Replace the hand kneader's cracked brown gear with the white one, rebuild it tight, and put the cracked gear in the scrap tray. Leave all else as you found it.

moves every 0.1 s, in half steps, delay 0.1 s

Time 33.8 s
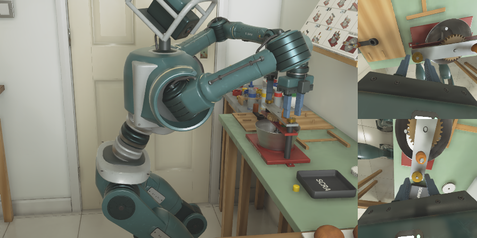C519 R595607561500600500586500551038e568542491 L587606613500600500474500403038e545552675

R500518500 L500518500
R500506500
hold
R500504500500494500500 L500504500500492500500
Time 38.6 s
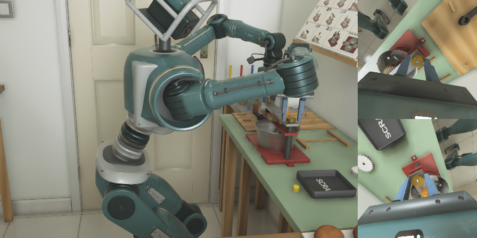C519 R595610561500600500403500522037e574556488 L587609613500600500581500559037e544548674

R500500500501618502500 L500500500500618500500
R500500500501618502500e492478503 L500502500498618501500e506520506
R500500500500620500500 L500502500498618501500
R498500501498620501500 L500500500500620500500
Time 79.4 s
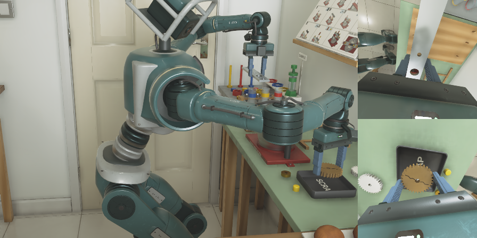C519 R613633518500600500411500454078e561577463 L581594650500600500599500513039e522552695

R495528492
R495542492
R497548495
R499536498
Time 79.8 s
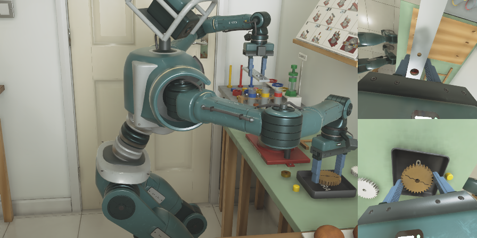C519 R612640517500600500411500454078e560579462 L581594650500600500599500513039e522552695

R502520499
R500514500
R500514500
hold
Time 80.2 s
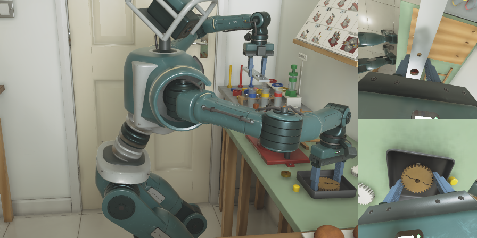C519 R612644517500600500411500454078e560581462 L581594650500600500599500513039e522552695

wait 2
R500506500
R500502500500500500510
R500500500500500500509
hold
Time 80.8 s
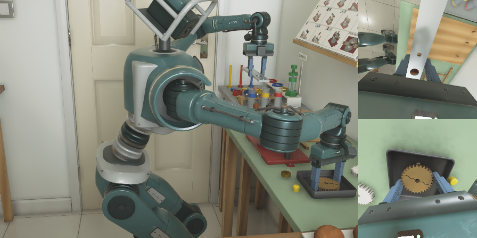C519 R612644517500600500411500454078e560581462 L581594650500600500599500513039e522552695

hold
R500498500
R500488500
R500476500
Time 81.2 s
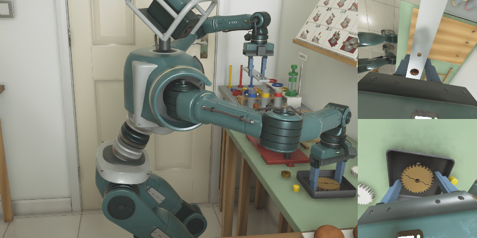C519 R612644517500600500411500454087e560581462 L581594650500600500599500513039e522552695

R501458502
R505450504500502500500e502474503
R521464515500506500500e514478515
R542486525500510500505
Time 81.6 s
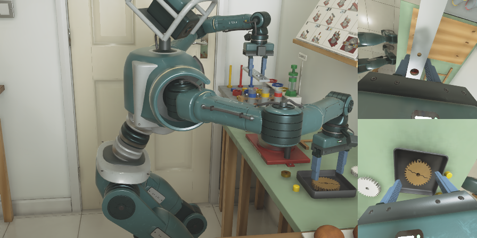C519 R613635517500600500411500455087e560577462 L581594650500600500599500513039e522552695

R564500537500516500500
R581504548500522500500
R588506553500524500500
R594506554500524500505
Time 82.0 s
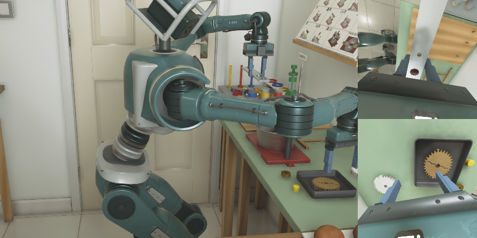C519 R627635526499600500406499467092e570577473 L581594650500600500599500513039e522552695

R591508553500522500500
R581508548499520498500
R564506537501516497500
R545504526501512497500
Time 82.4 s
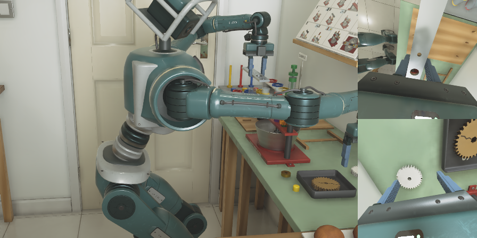C519 R646636538499600500401499483097e581578496 L581594650500600500599500513039e522552695

R525506513
R509508503
hold
hold
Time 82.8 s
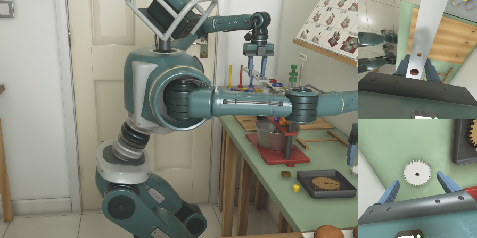C519 R650638540500600500401500487097e583580505 L581594650500600500599500513039e522552695

hold
R500500500
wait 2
R500504500500512500500
R499508498500526500500
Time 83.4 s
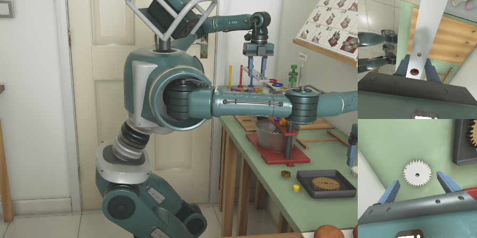C519 R650638540500600500401500488097e583580505 L581594650500600500599500513039e522552695

R499516498500540500500
R500524500500548500500
R500528500500538500500
R500528500500522500460
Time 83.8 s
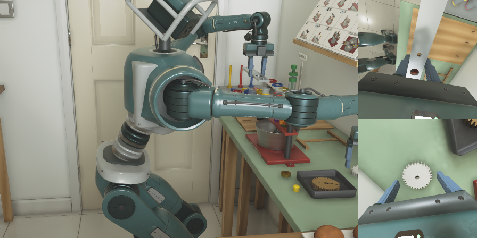C519 R650642540500600500402500517097e583581505 L581594650500600500599500513039e522552695

R500518500500510500460
R500506500500502500460
R500500500500498500460
R499500498500498500490
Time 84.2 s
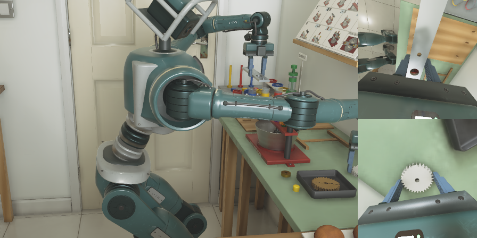C519 R650645540500600500403500524078e583583505 L581594650500600500599500513039e522552695

R500500500500500500490
R500500500500500500490
hold
hold
hold
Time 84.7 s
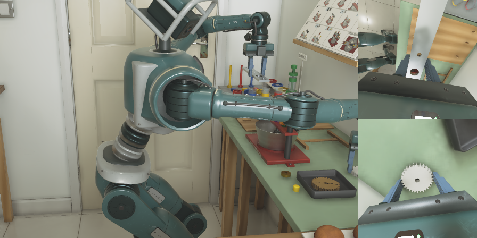C519 R650645540500600500403500523078e583583505 L581594650500600500599500513039e522552695

hold
R500488500
R497474499
R486460497
R470456493500496500500
R441466486500492500500
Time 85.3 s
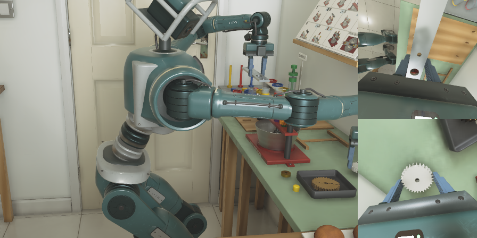C519 R649640540500600500403500523078e583581503 L581594650500600500599500513039e522552695

R416480480500490500500
R401488478501488502500e458482405
R393488478499488503500
R389488476499488503500
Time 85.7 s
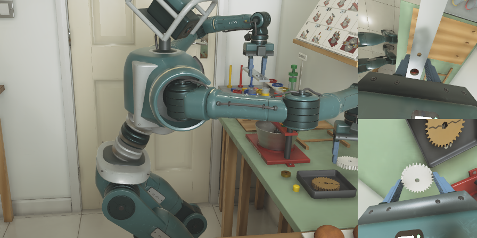C519 R633635536501600500401501516078e577576484 L581594650500600500599500513039e522552695

R392484476501488502500
R407472484501486502500
R421452496499486503500
R444426510499484503500
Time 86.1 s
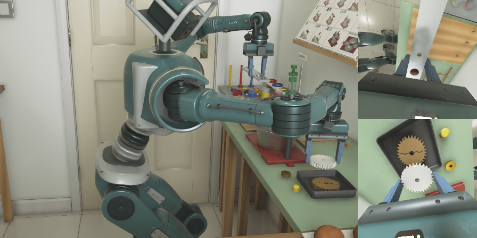C519 R610631531501600501400501507078e566575469 L581594650500600500599500513039e522552694

R465406520499484503500
R476396525499484503500
R481394529500484500500e510452522
R481408541500486500500e514448534
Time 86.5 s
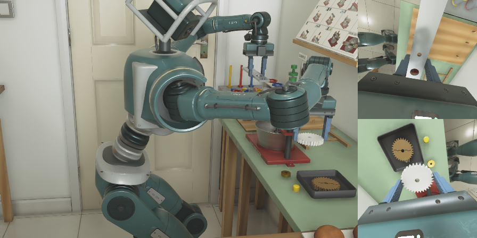C519 R601612534500600500400500495078e565568469 L581594650500600500599500513039e522552694

R481422560500488500500e523454547
R482452580
R483474599500498500500
R485492607
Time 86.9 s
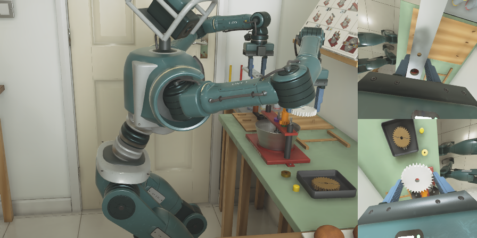C519 R597596547500600500401500487078e570558479 L581594650500600500599500513039e522552695

R487498610
R486502608
R485502607e521484591
R488504593e511484581
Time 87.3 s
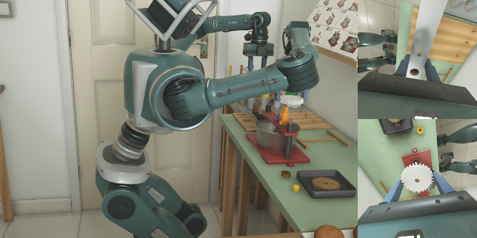C519 R594595570500600499401500487078e577555498 L581594650500600500599500513039e522552695

R491510572
R494532542
R497554521
R499558506
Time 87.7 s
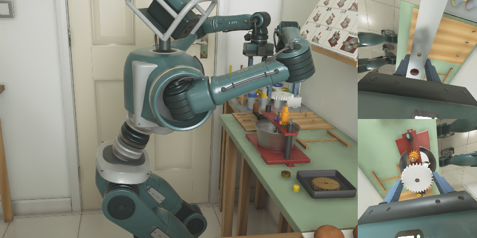C519 R591598586500600499401500487078e579554513 L581594650500600500599500513039e522552695

R500546500
R500528500
R500516500
hold
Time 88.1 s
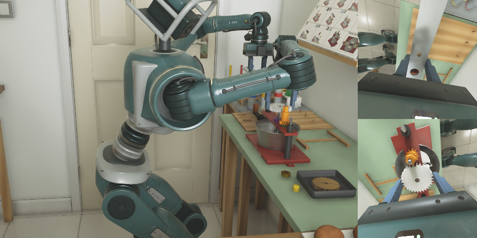C519 R591608587500600500401500487078e581558512 L581594650500600500599500513039e522552695

hold
hold
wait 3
R500506500
R500512500
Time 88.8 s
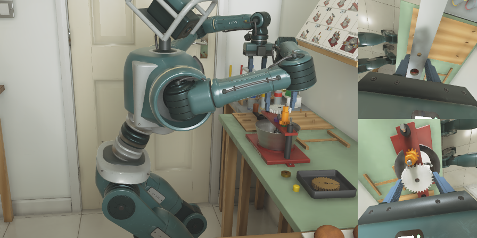C519 R591609587500600500401500487078e581559512 L581594650500600500599500513039e522552695

R499518498
R499520498
R500520500
R500518500
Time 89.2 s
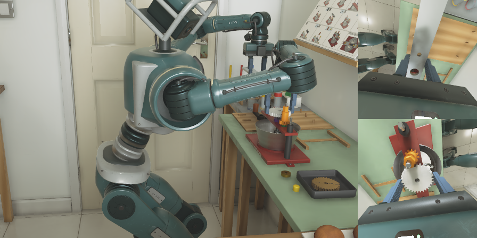C519 R591613587500600500401500487078e582561512 L581594650500600500599500513039e522552695

R500514500
R500512500
R500510500
R500508500
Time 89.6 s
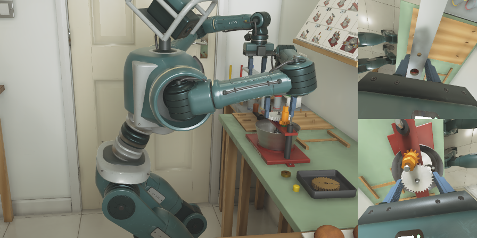C519 R591616587500600500401500487078e582562512 L581594650500600500599500513039e522552695

hold
hold
R500504500
R500500500500500500512
hold
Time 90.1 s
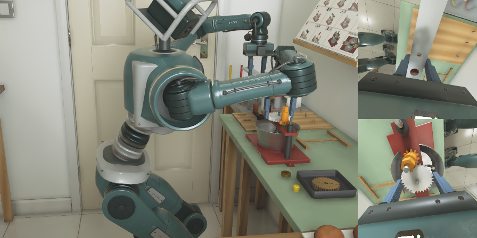C519 R591616587500600500401500487078e582562512 L581594650500600500599500513039e522552695

hold
hold
R500498500
R500488500
R500472500
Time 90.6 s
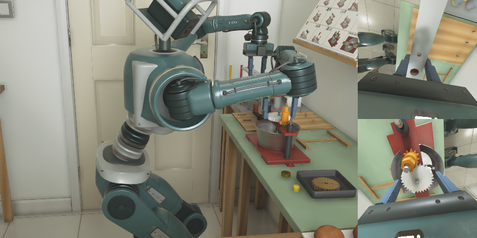C519 R591616587500600500401500487090e582562512 L581594650500600500599500513039e522552695

R499450498
R499430498
R499422498500498500500
R500430493500496500496
